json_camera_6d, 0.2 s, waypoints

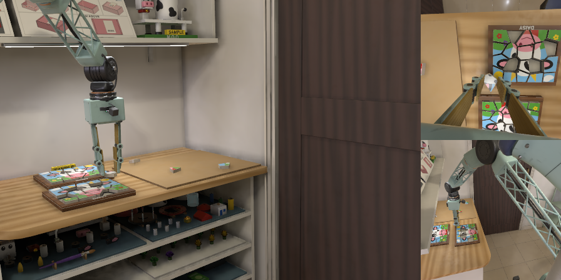R -353 95 1513, 4 98 19, -87 13 -48, 40. Base. Camera 425, -3 -98 -18
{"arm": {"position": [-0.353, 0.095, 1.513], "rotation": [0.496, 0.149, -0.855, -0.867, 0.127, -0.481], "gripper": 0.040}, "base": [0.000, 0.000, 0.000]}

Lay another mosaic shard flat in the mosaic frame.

{"arm": {"position": [-0.362, 0.098, 1.489], "rotation": [0.179, 0.178, -0.968, -0.984, 0.061, -0.170], "gripper": 0.030}, "base": [0.000, 0.000, 0.000]}
